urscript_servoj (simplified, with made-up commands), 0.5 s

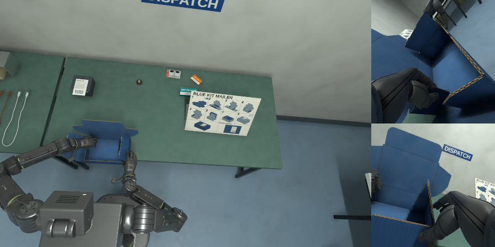R joints -5 35 -53 134 -41 -64 92, 379 -66 880, 50 35 -79, 87 -27 42, 62, tips 12 4 106, 14 77 107, 4 81 105, -10 78 102, -23 79 90. L joints 53 58 -82 112 64 -33 -20, 458 142 848, 23 0 -97, -32 95 -8, 0, tips 13 -37 103, 18 -48 107, 4 -47 106, -10 -47 101, -17 -29 85. Torso joints 748. Base. Camera 96 -260 2227, 36 -10 -93, 3 -99 12
right: servoj([-0.0809, 0.6068, -0.9208, 2.3315, -0.7126, -1.1123, 1.6022])
right: rq_move(59)
right: set_thumb([0.012, 0.004, 0.106])
right: set_index([0.014, 0.077, 0.107])
right: set_middle([0.004, 0.081, 0.105])
right: set_ring([-0.010, 0.078, 0.102])
right: set_little([-0.023, 0.079, 0.090])
left: servoj([0.9265, 1.0093, -1.4303, 1.9474, 1.1252, -0.5707, -0.3569])
left: rq_move(255)
left: set_thumb([0.013, -0.037, 0.103])
left: set_index([0.018, -0.048, 0.107])
left: set_middle([0.004, -0.047, 0.106])
left: set_ring([-0.010, -0.047, 0.101])
left: set_little([-0.017, -0.029, 0.085])
set_torso([0.748])
set_base([0.000, 0.000, 0.0000])

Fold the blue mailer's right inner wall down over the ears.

right: servoj([0.1030, 0.7454, -1.0127, 2.3393, -0.4868, -0.9573, 1.3800])
right: rq_move(103)
right: set_thumb([0.012, 0.005, 0.106])
right: set_index([0.018, 0.077, 0.106])
right: set_middle([0.004, 0.080, 0.105])
right: set_little([-0.023, 0.078, 0.090])
left: servoj([0.9346, 0.9847, -1.4495, 1.9044, 1.1917, -0.5798, -0.4098])
left: set_thumb([0.015, -0.051, 0.096])
left: set_index([0.017, -0.034, 0.101])
left: set_middle([0.004, -0.040, 0.103])
left: set_little([-0.023, -0.041, 0.092])
set_torso([0.747])
set_base([0.000, 0.000, 0.0002])
